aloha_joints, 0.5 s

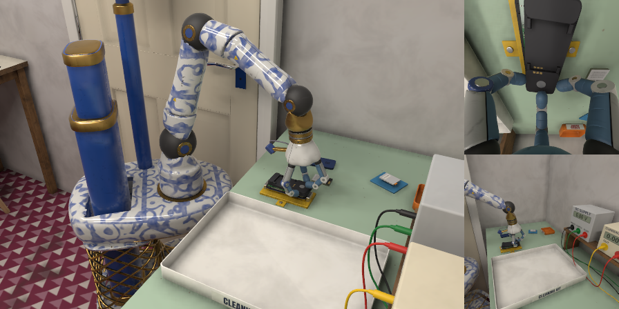R joints -19 10 -63 113 12 52 -71, 385 -253 35, 14 -11 -98, 92 39 8, 32, tips 0 -34 136, 22 22 132, -6 4 124. Torso joints 292. Base. Camera 53 -1119 698, 13 84 -52, 99 -16 -1
[-0.340, 0.175, -1.095, 1.977, 0.210, 0.913, -1.244, 0.22, 0.000, -0.034, 0.136, 0.022, 0.022, 0.132, -0.006, 0.004, 0.124, 0.292, 0.000, 0.000, 0.000]

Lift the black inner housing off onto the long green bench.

[-0.357, 0.151, -1.104, 1.949, 0.176, 0.952, -1.215, 0.16, 0.000, -0.026, 0.132, 0.020, 0.007, 0.128, -0.011, 0.007, 0.127, 0.292, 0.000, 0.000, 0.000]
